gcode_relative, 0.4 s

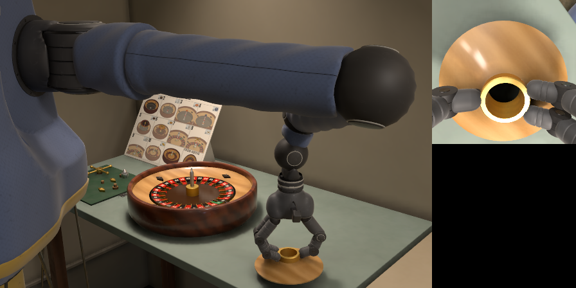R 272 -631 43, 0 0 -100, -22 98 0, 45, tips 0 -35 159, 15 32 160, -15 32 160. Base. Camera -904 -731 716, 93 22 -31, 22 -98 -3

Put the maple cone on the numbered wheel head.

G91 G1 X61.7 Y61.4 Z46.9 A0.0 B0.0 C0.0 S29.7
